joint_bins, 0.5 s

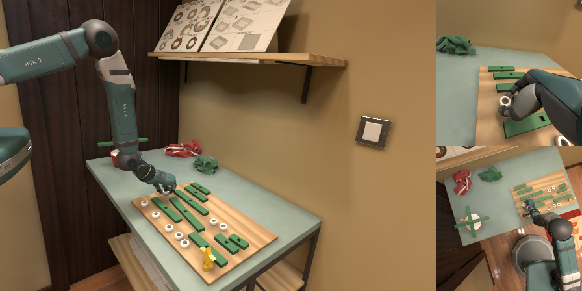R joints -18 57 118 -41 41, 548 196 42, 11 46 -88, 97 -24 0, 11, tips 15 28 124, 15 64 125, 6 44 70. Torso joints 756. Base. Camera 413 -659 520, 35 88 -30, 93 -35 8

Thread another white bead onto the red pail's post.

98 81 143 161 129 0 128 128 128 128 128 128 128 128 124 128 128 128 128
